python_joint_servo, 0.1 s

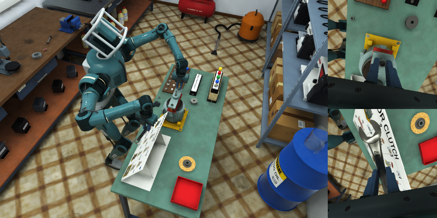R joints 128 64 -111 100 -72 100 -43, 430 -346 1101, 0 0 -100, 98 -20 0, 17. L joints 118 25 -121 87 -62 75 140, 505 127 1009, -1 0 -100, 100 -2 -1, 16. Torso joints 385. Base. Camera 699 -1061 2150, -16 63 -76, 96 29 4
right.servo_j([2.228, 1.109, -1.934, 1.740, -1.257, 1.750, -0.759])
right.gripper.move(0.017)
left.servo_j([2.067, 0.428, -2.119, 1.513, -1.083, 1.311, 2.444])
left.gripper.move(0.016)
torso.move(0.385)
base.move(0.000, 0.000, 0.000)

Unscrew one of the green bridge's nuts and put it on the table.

right.gripper.move(0.000)
left.servo_j([2.075, 0.429, -2.114, 1.511, -1.077, 1.321, 2.440])
left.gripper.move(0.000)
